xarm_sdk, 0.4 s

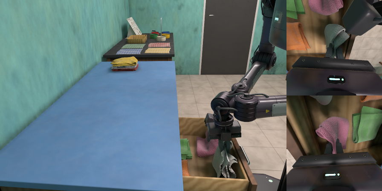R 334 -14 674, 23 0 -97, 97 -1 23, 11. L 318 150 737, -14 0 -99, -99 1 14, 11. Base. Camera 534 850 1285, 12 -91 -41, -99 -11 -4
right.set_servo_cartesian([334.4, -13.7, 673.6, 166.6, -0.3, 89.7])
right.set_gripper_position(84)
left.set_servo_cartesian([317.7, 149.8, 737.3, 172.1, -0.2, -90.6])
left.set_gripper_position(85)
base.move(0.0, 0.0, 0.0)

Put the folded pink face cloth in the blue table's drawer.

right.set_servo_cartesian([333.8, -13.5, 669.9, 168.1, -0.1, 89.9])
right.set_gripper_position(46)
left.set_servo_cartesian([310.3, 151.4, 737.7, 166.9, -0.1, -90.6])
left.set_gripper_position(49)
base.move(-0.1, 0.0, 0.0)
